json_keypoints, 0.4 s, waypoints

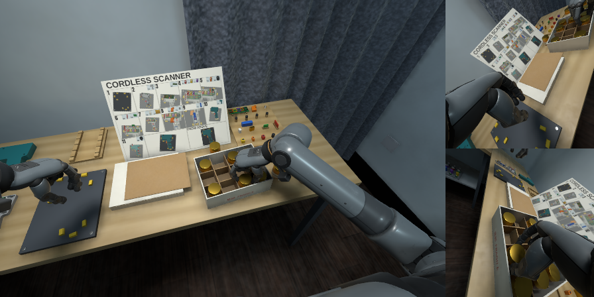R 469 -171 64, 1 0 -100, 52 85 1, 22, tips 16 20 123, 26 71 124, 6 45 64, -14 43 56. L 464 306 164, -2 1 -100, -87 50 2, 20, tips 16 -29 123, 25 -65 125, 6 -65 125, -13 -40 67. Base. Camera 125 -17 612, 66 -15 -74, -22 -97 0
{"right": {"points": [468.1, -170.9, 184.0, 457.9, -188.5, 63.9, 479.8, -152.7, 64.1], "thumb": [15.6, 19.5, 123.1], "index": [25.8, 71.3, 123.8], "middle": [5.6, 44.7, 63.7], "ring": [-13.6, 42.9, 56.3]}, "left": {"points": [466.3, 304.8, 284.4, 446.5, 315.6, 164.8, 481.4, 295.7, 164.0], "thumb": [16.2, -28.5, 123.4], "index": [25.2, -65.3, 125.0], "middle": [5.6, -65.1, 124.7], "ring": [-13.1, -40.0, 66.6]}, "base": [0.0, 0.0, 0.000]}

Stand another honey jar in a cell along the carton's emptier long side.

{"right": {"points": [472.7, -177.1, 212.9, 458.3, -200.3, 93.2, 486.2, -156.4, 92.6], "thumb": [16.6, 13.1, 123.2], "index": [26.4, 78.8, 124.8], "middle": [5.6, 44.2, 69.4], "ring": [-13.6, 41.8, 61.5]}, "left": {"points": [468.0, 304.2, 284.0, 448.0, 315.1, 164.5, 482.8, 295.2, 163.6], "thumb": [16.3, -28.3, 123.5], "index": [25.3, -65.3, 125.0], "middle": [5.6, -65.2, 124.7], "ring": [-13.1, -39.9, 67.1]}, "base": [0.1, 0.0, 0.000]}
